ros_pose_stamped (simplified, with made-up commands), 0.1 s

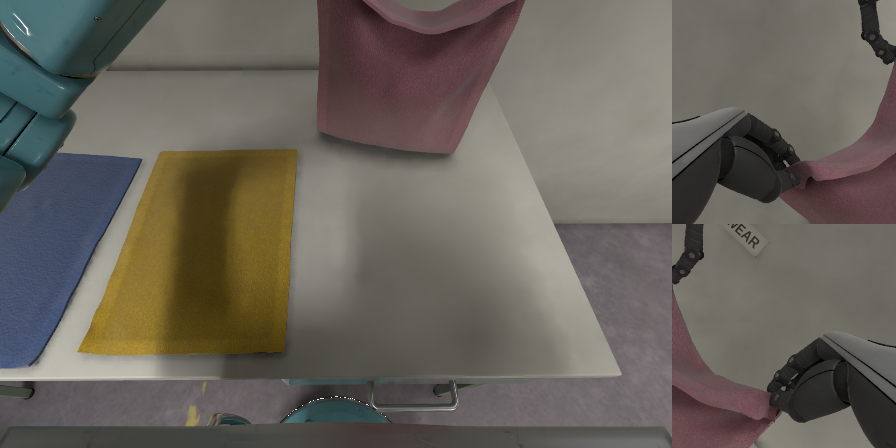R 612 -223 1148, 49 12 -86, 83 22 51, 0, tips 16 44 123, 24 54 125, 4 54 124. L 613 -4 1149, 48 -16 -86, -82 28 -50, 0, tips 15 -41 123, 25 -55 125, 5 -57 126. Base. Head 0 57. Camera 162 0 1289, 54 0 -84, 0 -100 0
right_pose: {position: {x: 0.6118, y: -0.2233, z: 1.1481}, orientation: {x: 0.587, y: 0.765, z: 0.207, w: 0.164}}
right_gripper: {position: 0.0000}
right_thumb: {thumb_x: 0.0156, thumb_y: 0.0444, thumb_z: 0.1228}
right_index: {index_x: 0.0237, index_y: 0.0536, index_z: 0.1252}
right_middle: {middle_x: 0.0037, middle_y: 0.0536, middle_z: 0.1242}
left_pose: {position: {x: 0.6128, y: -0.0041, z: 1.1488}, orientation: {x: -0.564, y: 0.784, z: -0.211, w: 0.152}}
left_gripper: {position: 0.0003}
left_thumb: {thumb_x: 0.0152, thumb_y: -0.0407, thumb_z: 0.1230}
left_index: {index_x: 0.0247, index_y: -0.0547, index_z: 0.1247}
left_middle: {middle_x: 0.0055, middle_y: -0.0572, middle_z: 0.1261}
base: {forward: 0.0000, left: 0.0000, turn_left: 0.000}
head: {pan: 0.000, tilt: 0.998}

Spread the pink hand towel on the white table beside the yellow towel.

right_pose: {position: {x: 0.6117, y: -0.2233, z: 1.1696}, orientation: {x: 0.587, y: 0.765, z: 0.206, w: 0.164}}
right_thumb: {thumb_x: 0.0189, thumb_y: 0.0700, thumb_z: 0.1096}
right_index: {index_x: 0.0191, index_y: 0.0345, index_z: 0.1158}
right_middle: {middle_x: 0.0046, middle_y: 0.0444, middle_z: 0.1195}
left_pose: {position: {x: 0.6124, y: -0.0037, z: 1.1704}, orientation: {x: -0.566, y: 0.781, z: -0.213, w: 0.157}}
left_gripper: {position: 0.0000}
left_thumb: {thumb_x: 0.0191, thumb_y: -0.0683, thumb_z: 0.1095}
left_index: {index_x: 0.0194, index_y: -0.0363, index_z: 0.1157}
left_middle: {middle_x: 0.0049, middle_y: -0.0457, middle_z: 0.1202}
base: {forward: 0.0001, left: 0.0000, turn_left: 0.000}
